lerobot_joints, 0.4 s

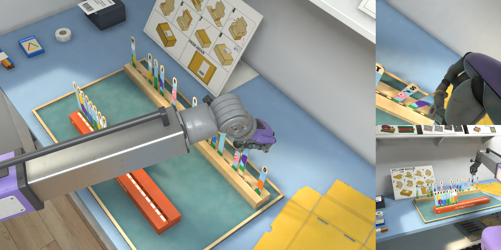R joints 5 99 289 9 -67 -14, 902 -28 181, -7 1 -100, 99 15 -6, 0, tips 17 40 103, 20 51 102, 7 33 77, -8 29 70, -16 30 60. Torso joints 523. Base. Camera 464 -601 1101, 27 58 -77, 92 -38 4
{"j1.pos": 4.7, "j2.pos": 99.4, "j3.pos": 289.5, "j4.pos": 9.1, "j5.pos": -67.2, "j6.pos": -14.0, "grip.pos": 0, "thumb_x.pos": 17.4, "thumb_y.pos": 40.3, "thumb_z.pos": 103.0, "index_x.pos": 20.1, "index_y.pos": 51.2, "index_z.pos": 101.7, "middle_x.pos": 7.1, "middle_y.pos": 32.8, "middle_z.pos": 76.8, "ring_x.pos": -8.1, "ring_y.pos": 29.0, "ring_z.pos": 70.1, "little_x.pos": -16.0, "little_y.pos": 29.8, "little_z.pos": 60.3, "t1.pos": 523.3, "forward.pos": 0.0, "left.pos": 0.0, "turn_left.pos": 0.0}

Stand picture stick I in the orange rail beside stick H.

{"j1.pos": 2.1, "j2.pos": 101.2, "j3.pos": 211.9, "j4.pos": 7.2, "j5.pos": -68.5, "j6.pos": -11.1, "grip.pos": 0, "thumb_x.pos": 19.9, "thumb_y.pos": 55.5, "thumb_z.pos": 92.1, "index_x.pos": 23.3, "index_y.pos": 38.1, "index_z.pos": 90.8, "middle_x.pos": 7.0, "middle_y.pos": 31.9, "middle_z.pos": 71.5, "ring_x.pos": -8.0, "ring_y.pos": 28.0, "ring_z.pos": 64.7, "little_x.pos": -16.3, "little_y.pos": 30.3, "little_z.pos": 58.3, "t1.pos": 523.3, "forward.pos": 0.0, "left.pos": -0.2, "turn_left.pos": 0.0}
